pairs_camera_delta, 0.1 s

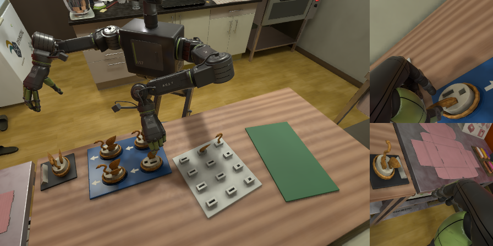R -561 -95 801, -2 69 72, -38 66 -64, 96, tips 15 -12 123, 21 106 124, 4 106 125, -13 107 122, -28 104 102. L -127 102 763, 2 76 65, -39 -59 71, 9, tips 15 -30 124, 15 -64 125, 6 -43 74, -10 -40 65, -21 -39 60. Base. Camera 728, 2 -68 -73

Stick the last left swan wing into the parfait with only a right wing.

R: position x=+0 y=+0 z=+0 | L: position x=+34 y=-19 z=-9 rotation rx=+1.9 ry=-1.2 rz=-0.2 grip=-1 thumb thumb_x=+0 thumb_y=+0 thumb_z=+0 index index_x=+0 index_y=+0 index_z=+0 middle middle_x=+0 middle_y=+0 middle_z=+0 ring ring_x=+0 ring_y=+0 ring_z=+0 little little_x=+1 little_y=+0 little_z=+0 | base forward=+0 left=+0 turn_left=+0.0
